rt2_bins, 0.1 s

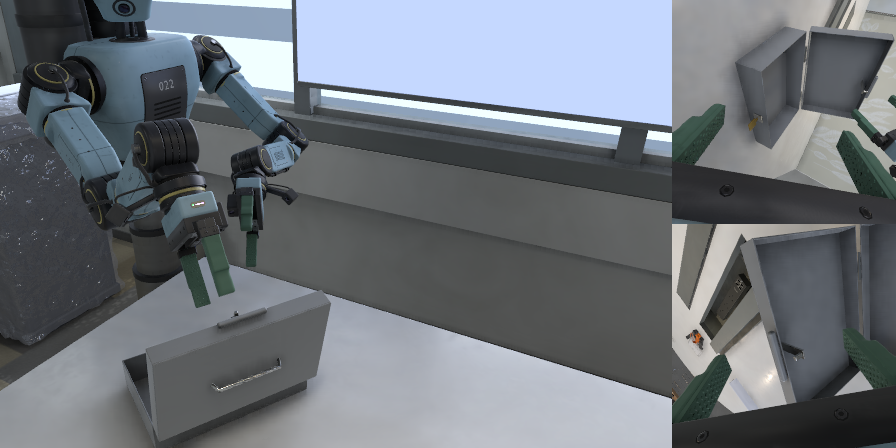R 637 -490 250, 52 -29 -80, -71 38 -60, 110. L 476 -201 149, 48 -75 -45, 25 -38 89, 110. Camera 1081 -968 653, -43 79 -43, 88 48 1

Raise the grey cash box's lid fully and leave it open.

0 119 133 133 122 120 128 1 128 128 128 128 128 128 0
